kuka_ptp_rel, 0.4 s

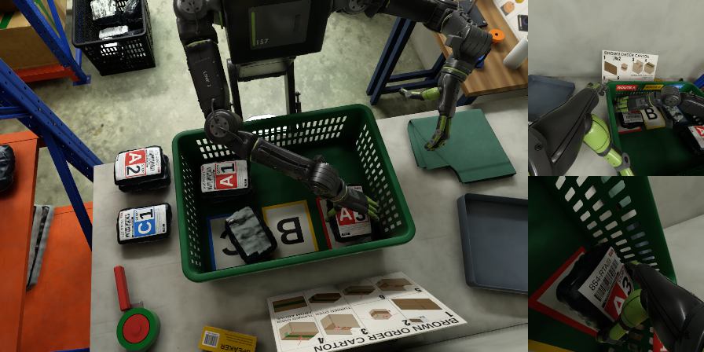R joints 64 -2 -74 56 64 -48 -44, 577 132 88, 38 -5 -92, 3 100 -4, 96, tips 16 -18 119, 21 122 113, 4 120 117, -13 115 117, -28 114 95. L joints 6 69 16 120 94 -68 49, 420 287 332, 0 -71 -70, -99 -9 8, 96, tips 15 36 106, 22 -130 107, 4 -131 108, -12 -131 104, -31 -125 83. Torso joints 456. Base. Camera 835 -171 1087, -40 7 -91, 18 98 -1

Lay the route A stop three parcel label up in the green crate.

R: PTP_REL {A1 0.85, A2 -0.28, A3 -3.50, A4 -2.86, A5 2.67, A6 4.23, A7 -3.33}
R: SET_index({index_x -0.2, index_y 1.8, index_z 0.0})
R: SET_ring({ring_x 0.3, ring_y 1.5, ring_z -0.5})
L: PTP_REL {A1 -2.27, A2 0.34, A3 2.85, A4 -1.21, A5 1.16, A6 -2.97, A7 1.89}
SET_torso({t1 -1.0})
